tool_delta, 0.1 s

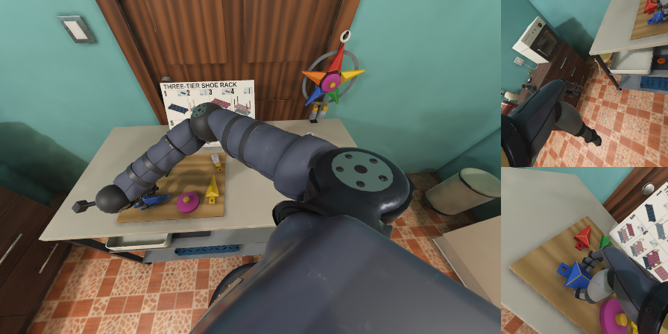R -388 580 291, 0 100 0, -28 0 96, 39, tips 15 17 124, 24 73 126, 6 69 125, -10 41 59, -21 39 53. L -464 437 -180, 0 100 0, 76 0 -65, 96, tips 15 12 123, 21 -106 124, 4 -106 125, -13 -107 122, -28 -104 102. Base. Head -49 52. Camera 626, 0 79 61, 100 0 0

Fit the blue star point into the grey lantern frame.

R472499473500500511485t501514497i500493499m500494498r500501499l500500499 L500500500
